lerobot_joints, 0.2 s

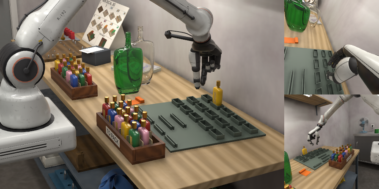R joints 0 36 86 31 44 -88, 747 102 156, 0 -3 -100, 69 72 -2, 25, tips 21 43 177, 33 90 178, 9 90 177, -14 57 93, -30 55 85. Torso joints 538. Base. Camera -211 -1328 742, 42 84 -35, 89 -45 0
{"j1.pos": 0.2, "j2.pos": 36.4, "j3.pos": 86.3, "j4.pos": 30.6, "j5.pos": 44.2, "j6.pos": -87.9, "grip.pos": 18, "thumb_x.pos": 20.7, "thumb_y.pos": 43.4, "thumb_z.pos": 176.6, "index_x.pos": 33.5, "index_y.pos": 89.6, "index_z.pos": 177.7, "middle_x.pos": 8.6, "middle_y.pos": 90.0, "middle_z.pos": 177.3, "ring_x.pos": -13.9, "ring_y.pos": 57.3, "ring_z.pos": 93.4, "little_x.pos": -30.2, "little_y.pos": 55.2, "little_z.pos": 84.5, "t1.pos": 538.3, "forward.pos": 0.0, "left.pos": 0.0, "turn_left.pos": 0.0}

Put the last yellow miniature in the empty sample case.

{"j1.pos": -1.7, "j2.pos": 43.8, "j3.pos": 73.5, "j4.pos": 25.6, "j5.pos": 46.0, "j6.pos": -78.9, "grip.pos": 19, "thumb_x.pos": 20.8, "thumb_y.pos": 43.3, "thumb_z.pos": 176.6, "index_x.pos": 33.4, "index_y.pos": 89.7, "index_z.pos": 177.7, "middle_x.pos": 8.6, "middle_y.pos": 90.0, "middle_z.pos": 177.3, "ring_x.pos": -14.0, "ring_y.pos": 57.4, "ring_z.pos": 92.8, "little_x.pos": -29.9, "little_y.pos": 55.1, "little_z.pos": 84.4, "t1.pos": 538.3, "forward.pos": 0.1, "left.pos": 0.1, "turn_left.pos": 0.0}
